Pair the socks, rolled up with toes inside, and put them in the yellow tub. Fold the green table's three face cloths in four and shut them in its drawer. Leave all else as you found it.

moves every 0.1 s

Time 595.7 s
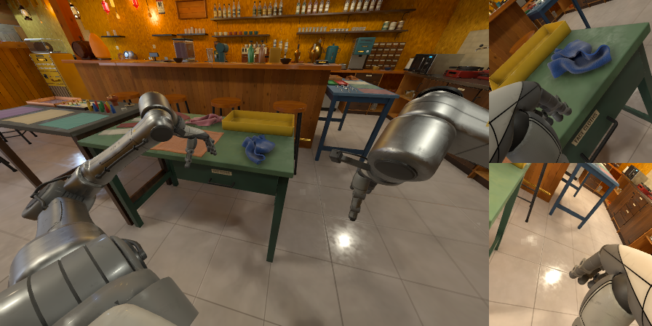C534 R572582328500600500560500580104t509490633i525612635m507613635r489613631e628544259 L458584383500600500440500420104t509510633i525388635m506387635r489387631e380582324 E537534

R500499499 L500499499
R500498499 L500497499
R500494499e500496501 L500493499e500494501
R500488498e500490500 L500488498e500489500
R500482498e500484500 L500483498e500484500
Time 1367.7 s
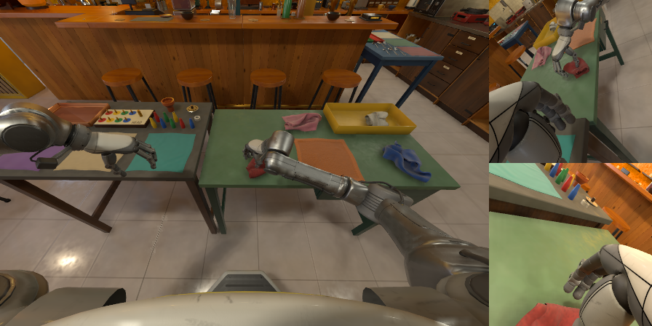C551 R508644374495600507441491580049t513519634i524583636m507584635r489584631e600610303 L414604331500600500413500450071t512492634i525406636m506405635r488405631e348525249 E500550

R499492501t500499500i500501500m500501500r500501500
R499487501t499495500i500504500m500503500r500504500
R498482501t500498500i501500500m499500500r500501500
R499481501t499496500i500503500m500503500r500503500
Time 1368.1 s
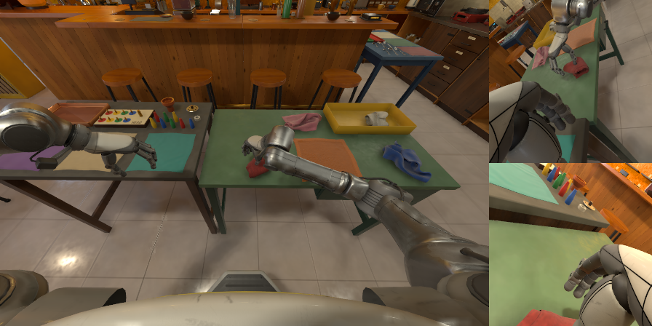C551 R507638374495600507441491580054t513515634i525586636m506586635r489587631e599608305 L414604331500600500413500450071t512492634i525406636m506405635r488405631e348525249 E500550

R500485500499501499500t500499500i500501500m500501500r500501500
R505490496t500497500i500504500m500504500r500504500
R510496491499501499500t500501500i500501500m500501500r500501500
R515500487499502499500t500497500i500503500m500504500r500503500
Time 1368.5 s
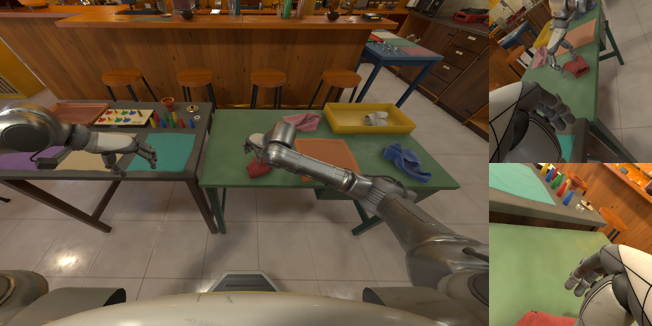C551 R509635372496600506442493581059t512514634i525589636m506588635r489589631e601606306 L414604331500600500413500450071t512492634i525406636m506405635r488405631e348525249 E500550

R517500485499502500500t500499500i500500499m500501500r499500500
R516501484499502500500t499496500i500503500m500504500r500503500
R515502485499502499500t500499500i500501500m500500499r500501500
R512503488499502499500t499496500i500504501m500503500r500504500
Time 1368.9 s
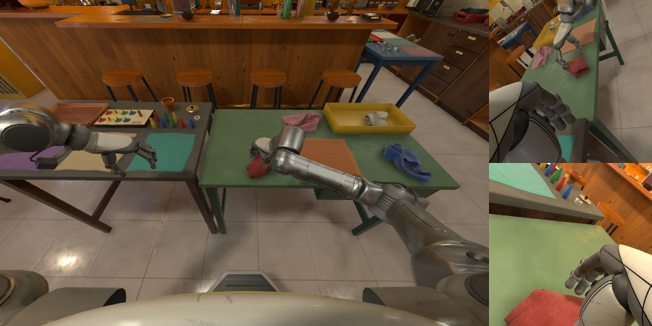C551 R515636367497600505445494583064t512511634i525591635m506591635r489592631e606608301 L414604331500600500413500450071t512492634i525406636m506405635r488405631e348525249 E500550

R509504489499502499500t500499500i500501500m500501500r500501500
R506504492499502500500t499496500i500504500m500504501r500504500
R505504493499502500500t499494500i500506500m500507500r500506500
Rt499491500i500509500m500509500r500509500
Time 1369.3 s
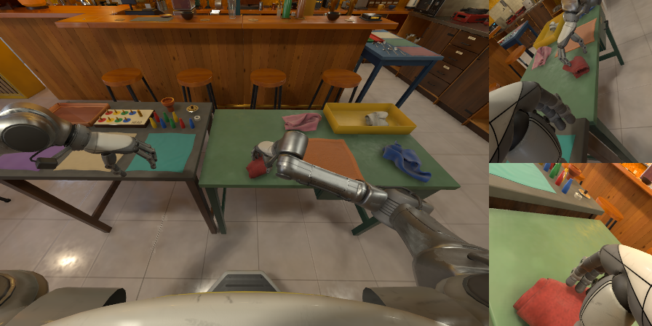C551 R518638364497600504447495585076t511505634i525597636m506597636r488597631e608609298 L414604331500600500413500450071t512492634i525406636m506405635r488405631e348525249 E500550

hold
hold
hold
R501503499
R502507498499500499500
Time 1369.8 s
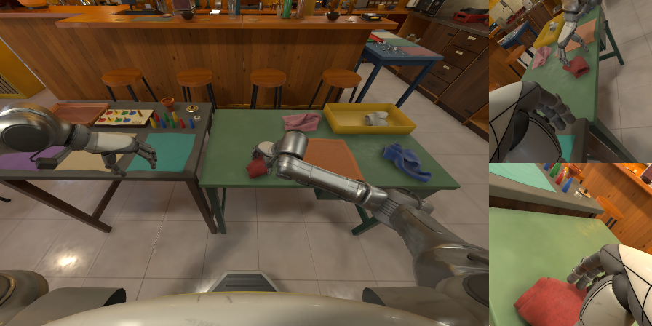C551 R518639364497600504447496585086t510500634i525602636m507602635r488602631e608609298 L414604331500600500413500450071t512492634i525406636m506405635r488405631e348525249 E500550

R502510498
R502509499
R501510499500499500500e501500499
R501510498
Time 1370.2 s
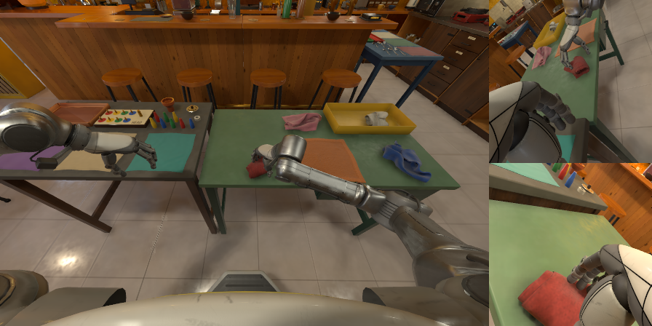C551 R518643363498600502447497584086t510500634i525602636m507602635r488602631e608610297 L414604331500600500413500450071t512492634i525406636m506405635r488405631e348525249 E500550

R502509498499500499500
R502508498
R501505499
hold
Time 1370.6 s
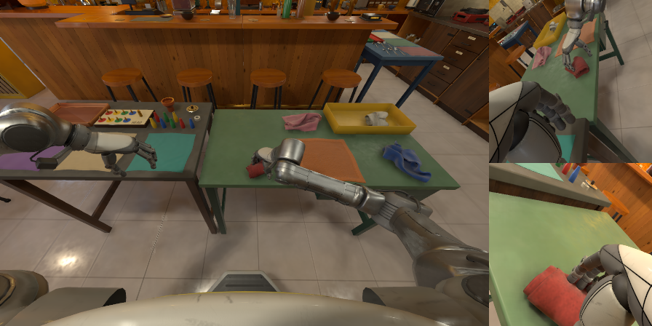C551 R518646363499600502447498584086t510500634i525602636m507602635r488602631e608611296 L414604331500600500413500450071t512492634i525406636m506405635r488405631e348525249 E500550

R501500499
hold
hold
R501500499i500499500
hold
R501501499
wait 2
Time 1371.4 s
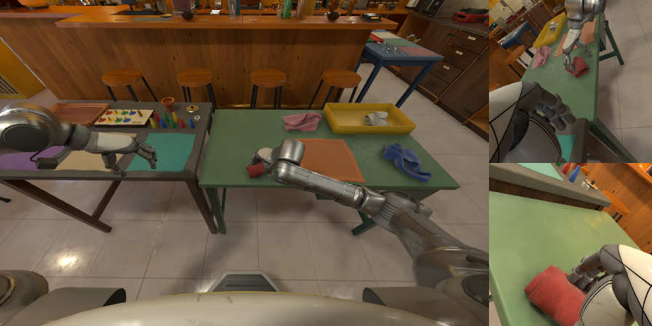C551 R518647363499600502447498584086t510500634i525602635m507602635r488602631e608611296 L414604331500600500413500450071t512492634i525406636m506405635r488405631e348525249 E500550

hold
hold
R501501499m500499500
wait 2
Ri499500500
hold
R501501499
hold
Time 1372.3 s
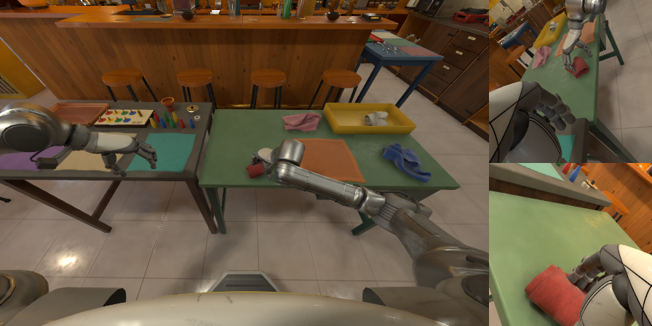C551 R518647363499600502447498584086t510500634i524602635m507601635r488602631e608611296 L414604331500600500413500450071t512492634i525406636m506405635r488405631e348525249 E500550

Ri500499500
hold
hold
Ri501499500
Rm500501500
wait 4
Rm500499500
hold
hold
hold
Ri499499501
hold
hold
hold
R502502499
R502503499
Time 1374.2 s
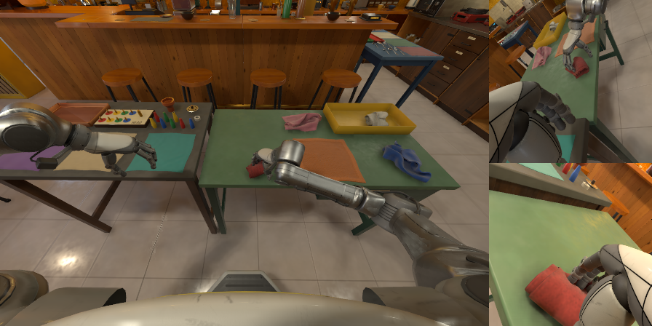C551 R519648363499600502446498584086t510500634i524602636m507602635r488602631e608612296 L414604331500600500413500450071t512492634i525406636m506405635r488405631e348525249 E500550

R503503497500501500500i500500499
R504503494501503501500m500499501
R505503490501504501500
R505503487502504501500
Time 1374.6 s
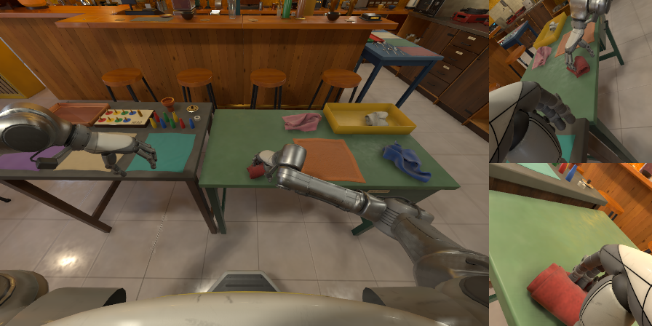C551 R520648361498600504450495586087t510500634i525603635m507603636r488603631e609614293 L414604331500600500413500450071t512492634i525406636m506405635r488405631e348525249 E500550

R504504486503504502500i501498501
R503505487504504503500
R503505487506505503500i500497501
R503505488508505503500m500497500
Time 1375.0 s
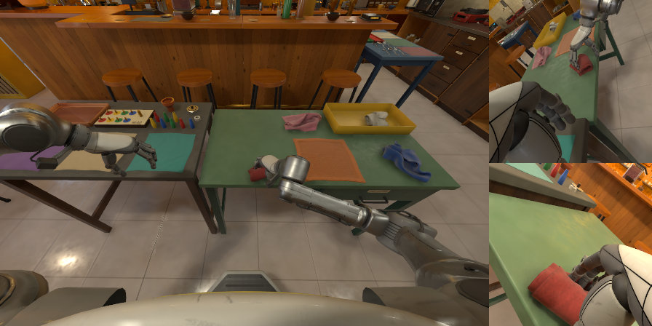C551 R520649356494599513456486589087t510500634i525603635m507603636r488603631e610619285 L414604331500600500413500450071t512492634i525406636m506405635r488405631e348525249 E500550

R503506488509504504500i500497500
R503507489509504504500i500497500
R502507490509504504500
R501508490509504504500m499497500
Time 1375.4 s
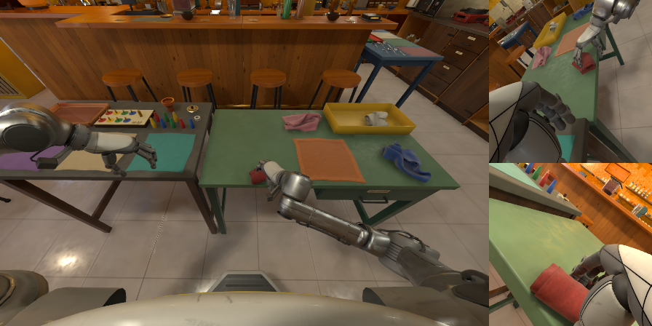C550 R521651353489596526462471588086t510500634i525602635m507602635r488603631e610626273 L414604331500600500413500450071t512492634i525406636m506405635r488405631e348525249 E500550

R501508491509504504500
R501507492509504504500
R501507493510504504500i500497501m500497500
R501508493510503504500
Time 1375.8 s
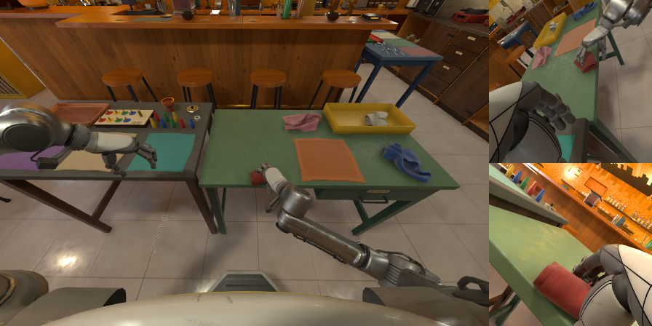C550 R521653351485590541469457585086t510500634i525603635m506602635r488603631e607633260 L414604331500600500413500450071t512492634i525406636m506405635r488405631e348525250 E500550

R501508493510503504500e489512469
R501508494510503503500i500496501
R501508494510504503500
R501507494510504504500
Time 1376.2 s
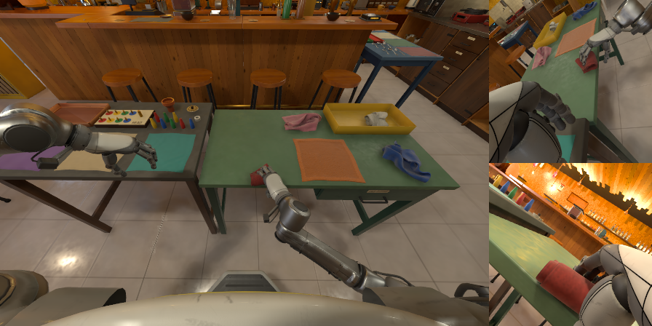C550 R521655350483582554475443579087t510500634i525603636m506602635r488603631e601638247 L414604331500600500413500450071t512492634i525406636m506405635r488405631e348526250 E500550

R501507494510503504500i500495500
R501508494510503503500i500494500
R501507494510503503500
R501507495511503503500e467510466
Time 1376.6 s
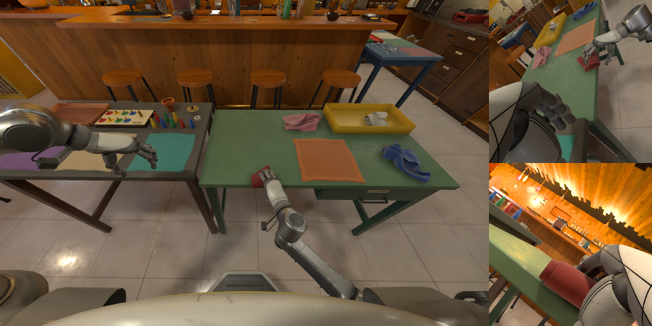C550 R521656348482573566482431570086t510500634i525602635m506602635r488603631e591643232 L414604331500600500413500450071t512492634i525406636m506405635r488405631e348526250 E500550

R501507495511502502500m501496501r500499500e467507469
R500508495510502502500e477504478
R500509495508502502500e498500494
R501508496507502502500i500495501m500497500e515497507
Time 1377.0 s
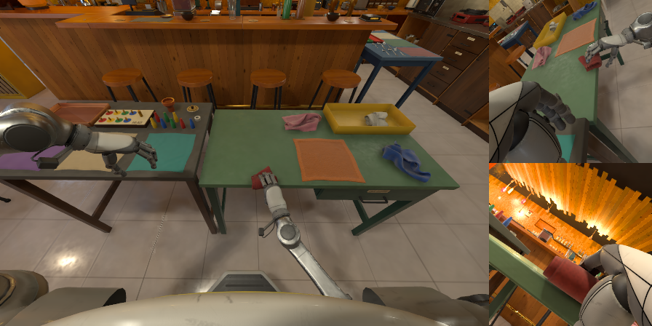C550 R521658348483562577486421560086t510500634i525603635m507603636r488603631e583645223 L414604331500600500413500450071t512492634i525406636m506405635r488405631e349526250 E500550

R501505497505501502500e517496511
R501504498503500502500e512497508
R501503498502500501500m500495499e506499505
Ri500493501
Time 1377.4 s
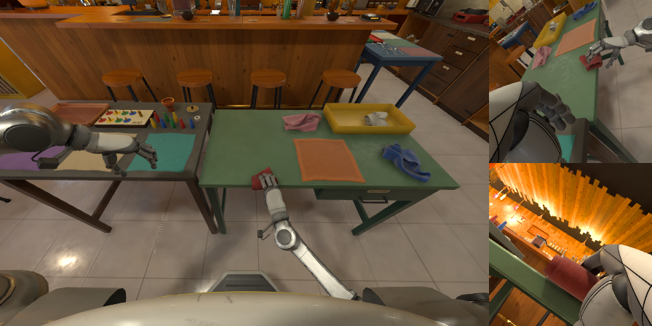C550 R521659347483557580488418556087t510500634i525603635m507602635r488603631e588644227 L414604331500600500413500450071t512492634i525406636m506405635r488405631e348526250 E500550

Rm499495500r501498500
Ri500493501
hold
Ri500492501m500495500
hold
Ri499492501r500498500
Rt500501499i499497500m500498500r500496500
R500502499t500499500i500498500m500499500
R500502499498500499500t500505500i500495500m500497500r500494500
R499501499t500503500i500498500r500497500
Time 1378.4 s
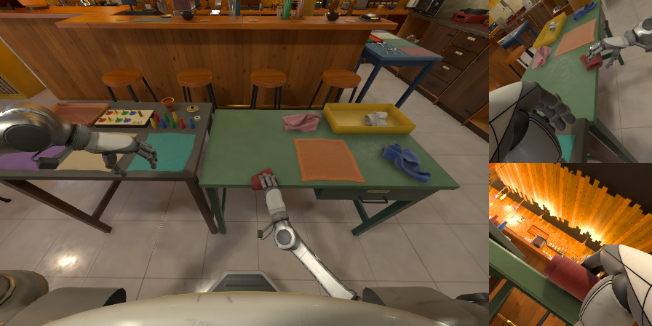C550 R520659347483558580488418556086t510501634i525604635m507603635r489601631e588644226 L414604331500600500413500450071t512492634i525406636m506405635r488405631e348526250 E500550

R499500499t501504500i500498501m500495501r500494500
R500500500499500500500t501504500i500498501m500494501
R500499500t501504500m500492500r500494501
R500498500498500500500t501504500i500498500m500489500r500494501
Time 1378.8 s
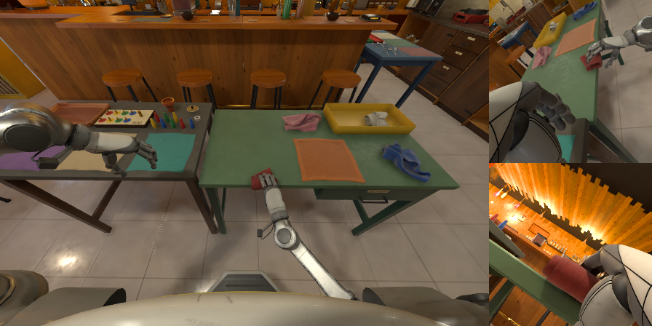C550 R520658347483558579488419557079t511506634i525604635m507600635r489598631e586644225 L414604331500600500413500450071t512492634i525406636m506405635r488405631e348526250 E500550

R500498500t501504500m500488500r500494500
R500498500t501504500m500501500r500495500
R500497500499500499500t501506500r500493500
R501496500t501504500r500495500
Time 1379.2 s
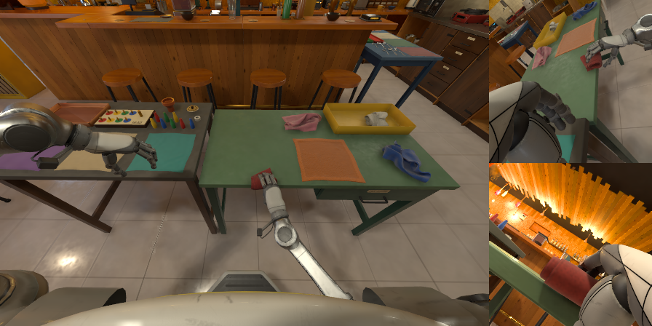C550 R520657348484560578487420558073t512511634i525602635m506599635r489594631e583645224 L414604331500600500413500450071t512492634i525406636m506405635r488405631e348526250 E500550

R501495500500501500500t501504500r500495500
R500492500503502501500t500503500r500495500
R500490500506502502500t500502500i500496501m500499500r500503500
R501488499509501502500t500499500i500497500r500499500
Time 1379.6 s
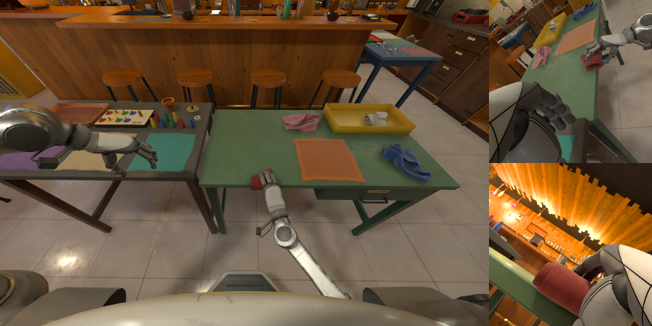C550 R520654348485557581489418556069t513516634i525601635m506600635r489590631e583645224 L414604331500600500413500450071t512492634i525406636m506405635r488405631e348526250 E500550

R502489497511501502500i500495500m500496500
R501491496511502502500i500493500m500493500
R501495495511502502500i500491500m500490500r500498500
R501497495512501502500i500495500m500495500
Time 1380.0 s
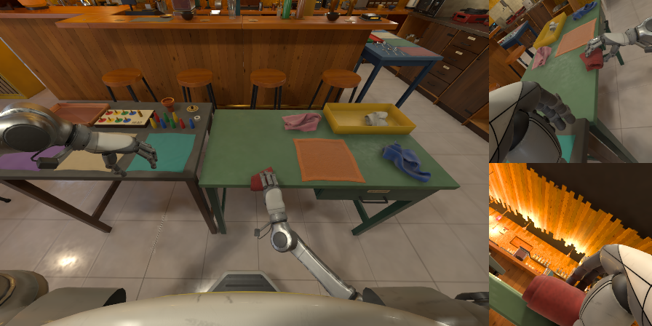C550 R520650347486543589493410543062t513514634i525593635m506592635r489589631e590643230 L414604331500600500413500450071t512492634i525406636m506405635r488405631e348526250 E500550

R501499495512500502500t500501500i500495500m500495500r500498500
R501501495512501502500t500502500i500499500m500499500r500497500
R501502495511501502500t500507500i500496500m500498500
R500501496510501502500t500501500i500498500m500498500
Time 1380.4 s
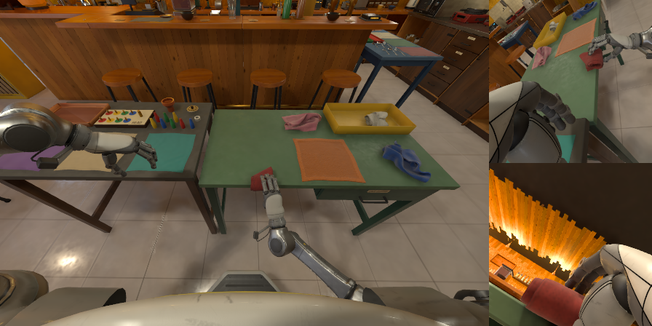C550 R520650345486527595496404527056t513517634i525589635m506589635r489586631e593642235 L414604331500600500413500450071t512492634i525406636m506405635r488405631e348526250 E500550

R501501497508501501500t500503500i500495500m500495500r500497500
R501503497506500501500i500495500m500495500r500497500
R501504497505500501500t501504500i500495500m500495500r500495500
R501504497505501500500i500495500m500495500
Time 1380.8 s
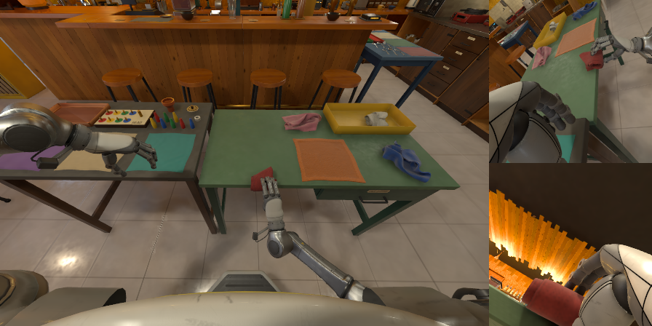C550 R520650344486517598498401517047t513520634i525583635m506583635r489582631e593643238 L414604331500600500413500450071t512492634i525406636m506405635r488405631e348525250 E500550

R500504497504501500500t501503500i500495500m500495500r500495500
R500504498503501501500t501503500i500495500m500495500r500496500e494502501
R501502499503500501500t501503500i500495500m500495500r500495500e494502501
R501502499t501503500i500495500m500495500r500496500e497501501
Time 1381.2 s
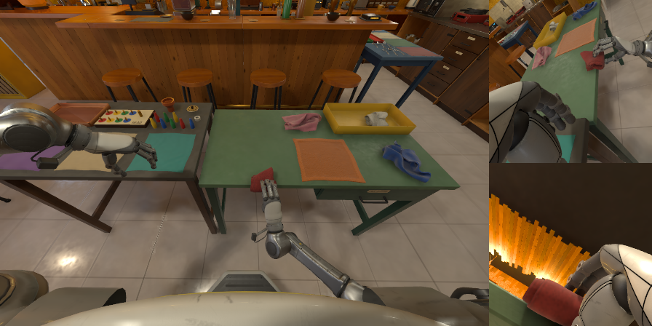C550 R520652344487512598499401511037t514523634i525577635m506577636r489577631e590643239 L414604331500600500413500450071t512492634i525406636m506405635r488405631e348525250 E500550

Rt501503500
Rt501503500
Rt500503499i500497499m500498499r500497500
R501500499t501510498i500493499m500496499r500493500
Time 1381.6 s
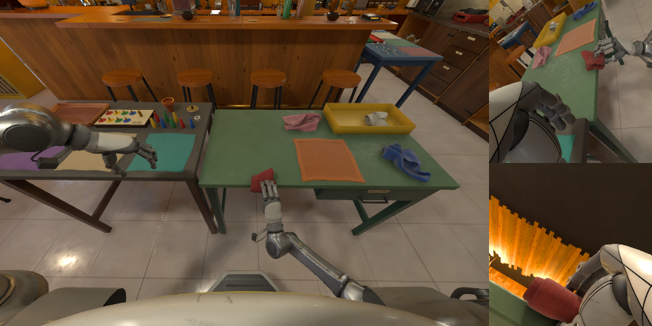C550 R520652344487511598498401511029t515527633i525573635m506574635r489573632e590643239 L414604331500600500413500450071t512492634i525406636m506405635r488405631e348526250 E500550

Rt501515496i499490497m500494498
Rt501514497
Rt500510498i499493498m500495499r500497500
R501500499t500508498
R501501499t500508498i500493499r500497499
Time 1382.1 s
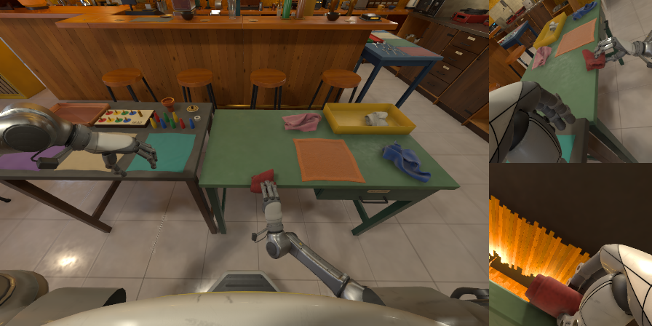C550 R520652344487511598498401511016t517537632i524568634m506569635r489568632e590643239 L414604331500600500413500450071t512492634i525406636m506405635r488405631e348526250 E500550

Rt500509498i500492499m500495499r500496499
Rt500509498
Rt500509498i499491498m500494499r500496500
Rt500510497i499490497m500493498r500495500
R501501499t500511497
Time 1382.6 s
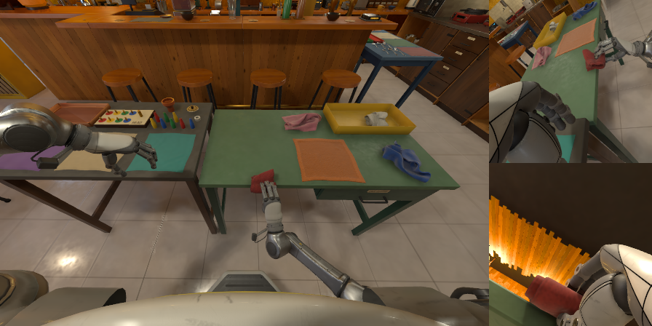C550 R520652344486511598498401511014t516537633i525567635m507568635r489566632e590643239 L414604331500600500413500450071t512492634i525406636m506405635r488405631e348526250 E500550

Rt500511497
Rt500511497i498490497
Rt501512496m499493498r500495499
Rt501512496
Rt501512496r500494498
Rt501512497i499489497r500493497
R501501500t501512497
Rt501512496r500494498
Rt501513496i499489497m500492498r500495498
Rt501513496
Rt501513495
Rt501514496i498488496m500492497
Rt501514496
Rt501514496
Rt501514495
Rt501514495
Rt501514495
Rt501514496
Rt501514496
Rt501514496
Rt501514495
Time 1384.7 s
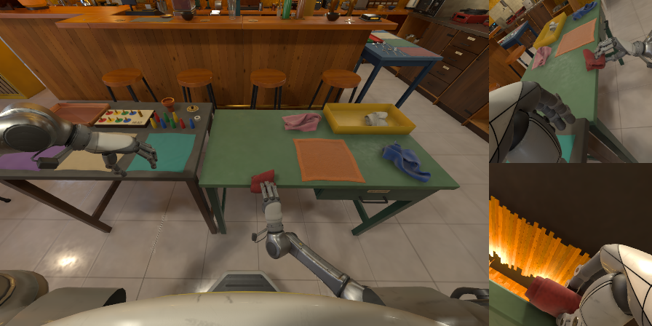C550 R520652344486511598498401511013t516537633i525566636m507567636r488564632e590643239 L414604331500600500413500450071t512492634i525406636m506405635r488405631e348526250 E500550

R501498500499501500500t501514495
R501494499t501514495
R501488499498501500500t501514495
R501482499497501500500t501514495
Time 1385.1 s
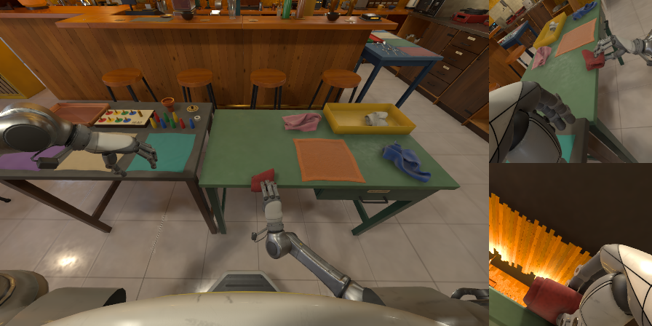C550 R520649343488513598498401513013t516537633i525566636m507566636r488562631e591643238 L414604331500600500413500450071t512492634i525406636m506405635r488405631e348526250 E500550

R501477499496502500500t501514495
R501474499495502500500t501515495
R502472501493504500500t501515495
R504472504490505499500t501515495e483504478
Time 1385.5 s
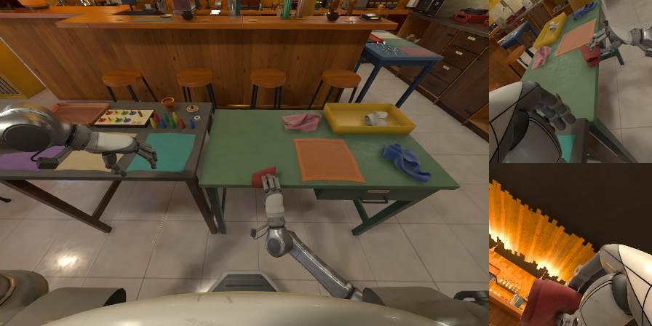C550 R521639344492523597499403523013t516537633i525565636m507566636r488561631e590643232 L414604331500600500413500450071t512492634i525406636m506405635r488405631e348525250 E500550

R506472508489505499500t501515495e475506477
R508472511489505500500t501515495e468507480
R510473513489505500500t501515495e462507485
R511475514489506500500t501515495e458506491
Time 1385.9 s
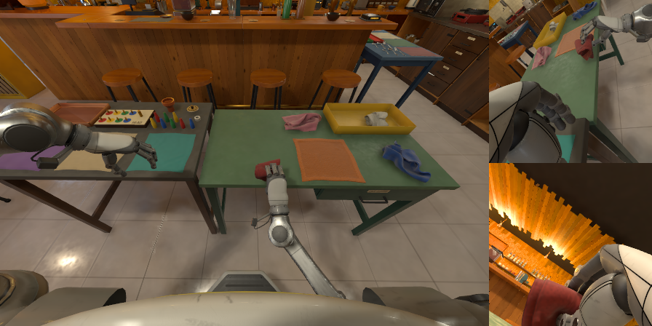C550 R524629349499539592500408539013t516536633i525565635m507565636r488561631e578646224 L414604331500600500413500450071t512492634i525406636m506405635r488405631e348526250 E500550

R512477515489506500500t501515495e455506498
R512479516490506501500t501515495e458505506
R512481516490506501500t501515495e471504517
R512482516490506501500t501516496e489502529
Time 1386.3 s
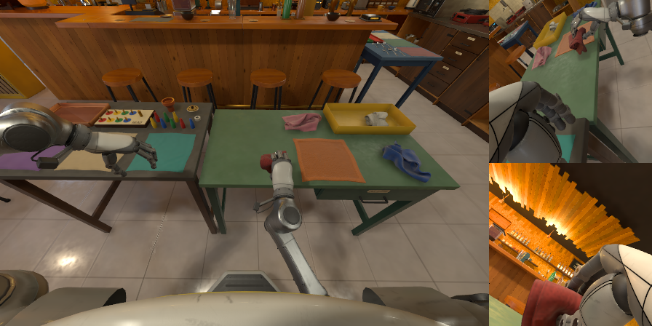C550 R530621356505552585504415552013t516536633i525564635m506565636r488561631e563648226 L414604331500600500413500450071t512492634i525406636m506405635r488405631e349526250 E500550

R513484517489506501500t501516496e503502538
R513485518489506501500t501516495e509500545
R514486519489506501500t502517495i499490497m500493498e512498549
R514486520489505501500t502517495e513495550
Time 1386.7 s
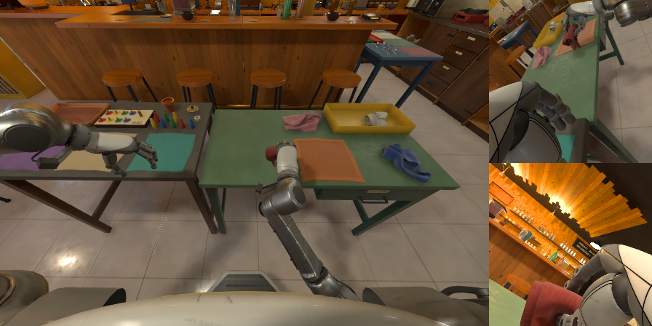C550 R535616363510565576510424564013t516535634i525564635m507564636r488561631e566648243 L414604331500600500413500450071t512492634i525406636m506405635r488405631e348526250 E500550

R516487521489505501500t502517495i498490497e513493551
R517488522490506502500t502518494i498489497e513490551
R516490520491505501500t502519494m499493497e515488547
R514492518492504501500t502519494e516486541
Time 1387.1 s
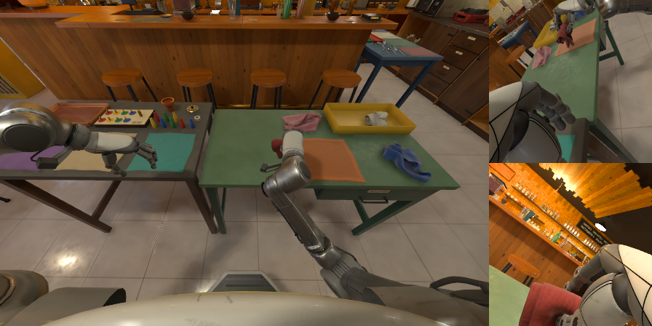C551 R541612372514575565516434573012t516534635i525563636m506564636r488560631e572644262 L414604331500600500413500450071t512492634i525406636m506405635r488405631e348525249 E500550

R512494514493504501500t502519494e511488531
R510495510495503501500t502519494e504491521
R506496505497502500500t502520494
R503498501499501500500t502520494
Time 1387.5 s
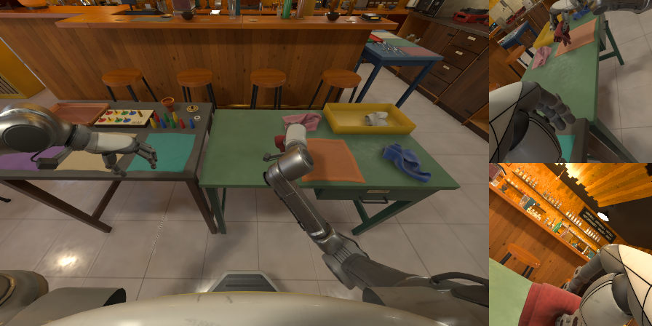C551 R544611375515579559519439577012t516534635i525562636m506563636r488560631e575641271 L414604331500600500413500450071t512492634i525406636m506405635r488405631e348525249 E500550

Rt502520494
Rt502520493i498489496m500493497
Rt502520493
Rt502520493
Rt502520493 B503495500
Rt502520493 B507488500
